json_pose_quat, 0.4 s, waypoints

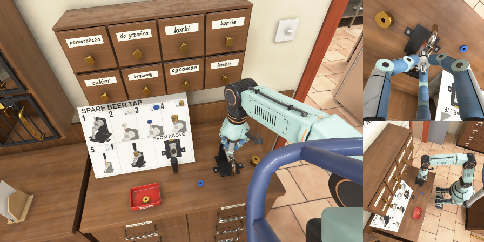R 466 48 133, 0 0 -100, 15 99 0, 19, tips 0 -17 146, 15 9 146, -16 9 146. Base. Camera 66 345 746, 69 -20 -69, -33 -94 -6
{"arm": {"position": [0.466, 0.048, 0.133], "rotation": [0.001, 0.074, 0.997, 0.002], "gripper": 0.019, "thumb": [0.000, -0.017, 0.146], "index": [0.015, 0.009, 0.146], "middle": [-0.016, 0.009, 0.146]}, "base": [0.000, 0.000, 0.000]}

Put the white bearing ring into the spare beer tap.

{"arm": {"position": [0.466, 0.048, 0.130], "gripper": 0.005, "thumb": [0.000, -0.016, 0.146], "index": [0.013, 0.008, 0.145], "middle": [-0.014, 0.008, 0.145]}}
